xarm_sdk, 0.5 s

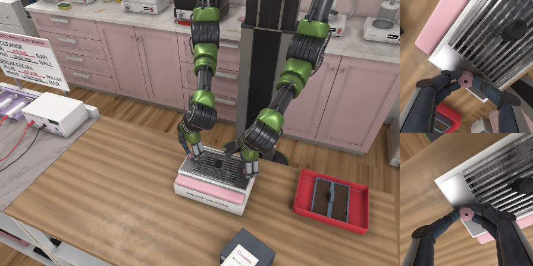R 539 -108 106, 1 1 -100, 38 93 1, 17, tips 0 -19 144, 12 15 146, -12 15 146. L 536 103 106, 2 0 -100, -80 -61 -2, 17, tips 0 18 144, 12 -16 146, -12 -16 146. Base. Camera 1162 241 887, -65 -32 -69, -41 91 -5
right.set_servo_cartesian([539.3, -108.5, 106.5, 179.2, 0.1, 157.8])
right.set_gripper_position(115)
right.move_thumb(0.0, -19.0, 144.2)
right.move_index(11.5, 15.1, 145.7)
right.move_middle(-11.5, 15.1, 145.6)
left.set_servo_cartesian([536.0, 103.2, 106.1, -178.9, -0.5, -52.7])
left.set_gripper_position(115)
left.move_thumb(0.0, 18.4, 144.0)
left.move_index(11.5, -15.8, 145.7)
left.move_middle(-11.5, -15.7, 145.6)
base.move(0.0, 0.0, 0.0)

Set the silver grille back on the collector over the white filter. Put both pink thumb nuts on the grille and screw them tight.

right.set_servo_cartesian([540.2, -108.5, 107.6, 179.8, -0.3, 90.6])
right.set_gripper_position(17)
right.move_thumb(0.0, 9.5, 130.0)
right.move_index(11.5, -5.1, 136.4)
right.move_middle(-11.5, -4.8, 137.1)
left.set_servo_cartesian([537.0, 102.8, 107.3, -179.8, 0.1, -120.9])
left.set_gripper_position(15)
left.move_thumb(0.0, -7.5, 131.2)
left.move_index(11.5, 4.0, 137.5)
left.move_middle(-11.5, 3.2, 137.7)
base.move(0.0, 0.1, 0.0)
